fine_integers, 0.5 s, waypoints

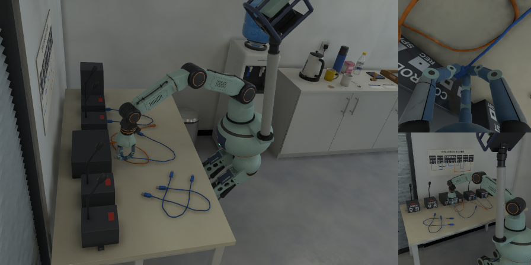R 623 197 799, 9 -7 -99, -20 98 -8, 11, tips 0 -18 147, 9 8 145, -7 8 144. Base. Camera 824 1492 1821, -34 -77 -54, -94 31 14
62275,19698,79883,-3071,30452,-1171,1097,0,-1763,14683,912,809,14472,-722,780,14393,0,0,0

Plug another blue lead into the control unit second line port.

63016,19625,79821,-3175,30383,-1156,0,0,-563,14083,12,9,13872,-22,-20,13893,21,-2,-1
